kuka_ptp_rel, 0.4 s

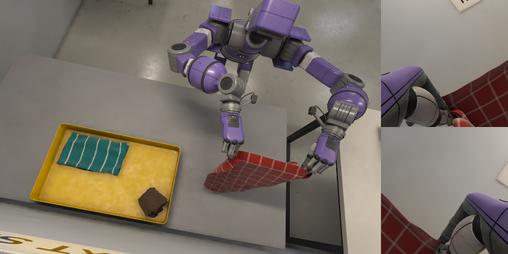R joints 142 27 -72 77 49 -62 46, 727 -68 1195, 59 10 -80, 79 13 60, 0, tips 14 34 125, 17 46 124, 6 45 63, -10 43 56. L joints 147 44 -82 78 74 -46 26, 721 176 1195, 58 -18 -80, -76 24 -61, 0, tips 16 -42 126, 16 -53 126, 7 -45 63, -10 -43 55. Torso joints 291. Base. Camera 939 -240 1882, -38 4 -93, -20 97 12

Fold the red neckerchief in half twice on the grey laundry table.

R: PTP_REL {A1 5.09, A2 4.88, A3 3.43, A4 13.26, A5 13.70, A6 -18.03, A7 1.99}
R: GRIP(0.4)
L: PTP_REL {A1 5.63, A2 6.32, A3 3.37, A4 12.73, A5 10.37, A6 -18.13, A7 -0.04}
L: GRIP(0.5)
